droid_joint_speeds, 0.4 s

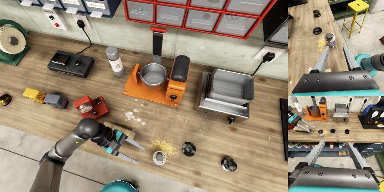R joints 59 44 -24 137 -93 82 18, 347 -25 294, 40 73 -56, 88 -48 -1, 80. L joints -30 29 61 137 -90 91 -36, 259 313 105, 62 -44 -65, -58 -81 -1, 46. Torso joints 295. Camera 305 282 728, 2 41 -91, 99 -15 -5

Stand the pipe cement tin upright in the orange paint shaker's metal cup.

[0.00, 0.00, 0.00, 0.00, 0.00, 0.00, 0.00, 0.00, 0.23, 0.14, -0.50, -0.03, -0.46, -0.26, 0.36, 0.42, 0.000]
